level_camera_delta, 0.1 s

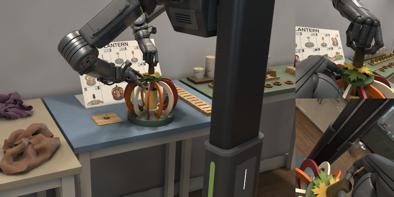R 19 438 1568, 1 100 -1, 48 -1 -88, 9, tips 14 25 91, 15 54 92, 5 38 52, -8 36 47, -19 35 43. L -19 487 1512, 76 61 23, 13 21 -97, 55, tips 13 6 105, 13 -86 105, 5 -36 62, -8 -33 56, -18 -33 50. Base. Camera 1472, 0 35 94, 100 -1 0

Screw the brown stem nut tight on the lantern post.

R499502502500513501491t506523485i504476483m500500500r500499500l500500500 L501500500500501500498t500500500i500503501m500499500l500500500
